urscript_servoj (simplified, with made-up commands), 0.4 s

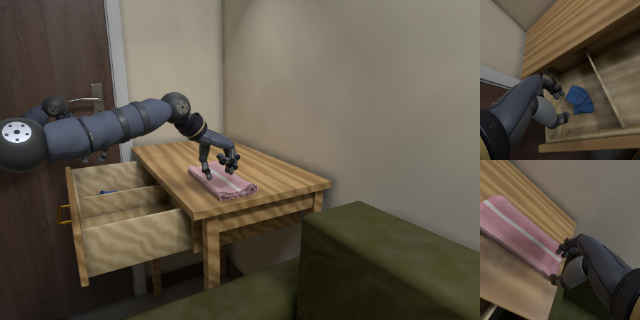R joints 58 18 -38 56 33 -58 12, 763 -194 872, 10 2 -99, 98 15 10, 46, tips 15 16 124, 24 77 125, 6 78 125, -10 40 66, -21 39 60. L joints 1 19 -2 126 5 -94 26, 451 282 820, -5 -1 -100, -96 -29 5, 36, tips 15 -21 124, 24 -72 125, 6 -72 125, -10 -40 66, -21 -39 59. Torso joints 672. Base. Camera 469 -963 1144, 40 87 -28, 91 -42 0
right: servoj([1.0054, 0.3086, -0.6649, 0.9715, 0.5808, -1.0122, 0.2030])
right: rq_move(132)
right: set_thumb([0.015, 0.016, 0.124])
right: set_index([0.024, 0.077, 0.125])
right: set_middle([0.006, 0.078, 0.125])
right: set_ring([-0.010, 0.040, 0.066])
right: set_little([-0.021, 0.039, 0.060])
left: servoj([0.0221, 0.3267, -0.0371, 2.2007, 0.0895, -1.6475, 0.4529])
left: rq_move(159)
left: set_thumb([0.015, -0.021, 0.124])
left: set_index([0.024, -0.072, 0.125])
left: set_middle([0.006, -0.072, 0.125])
left: set_ring([-0.010, -0.040, 0.066])
left: set_little([-0.021, -0.039, 0.059])
set_torso([0.672])
set_base([0.000, 0.000, 0.0000])

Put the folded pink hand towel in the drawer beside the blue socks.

right: servoj([0.9965, 0.3055, -0.6650, 0.9576, 0.5794, -0.9926, 0.1978])
right: set_ring([-0.010, 0.041, 0.066])
left: servoj([0.2970, 0.2962, -0.1390, 2.1423, 0.1103, -1.8242, 0.4485])
left: rq_move(133)
left: set_thumb([0.015, -0.016, 0.124])
left: set_index([0.024, -0.077, 0.125])
left: set_middle([0.006, -0.077, 0.125])
left: set_little([-0.022, -0.039, 0.059])
set_base([0.000, 0.000, 0.0001])
